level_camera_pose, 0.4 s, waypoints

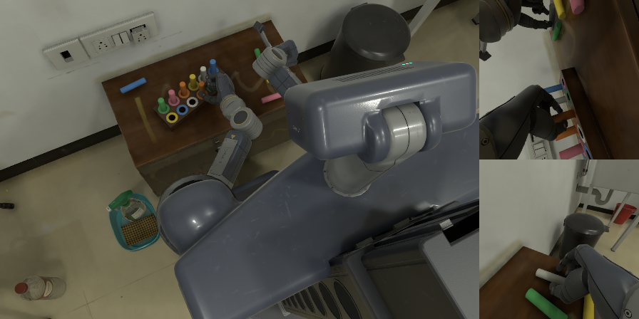R 160 1057 735, -23 87 43, 88 0 48, 13, tips 15 27 124, 15 67 125, 6 43 74, -10 40 65, -21 39 59. L -69 1013 568, -81 51 29, -34 0 -94, 5, tips 16 -33 124, 16 -61 125, 7 -45 64, -10 -42 57, -21 -41 52. Base. Camera 1479, 4 95 32, 100 -4 0
R540764434477587543588500548013t500500500i500500500m500500500r500500500l500500500 L483753392419551529466500406005t500500500i500500500m500500500r500500500l500500500 B500500500

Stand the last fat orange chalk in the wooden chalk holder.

R540767434477587544588500548008t500501500i500499500r499500500l501500500 L483755392419551529466500406011t500504500i500496500
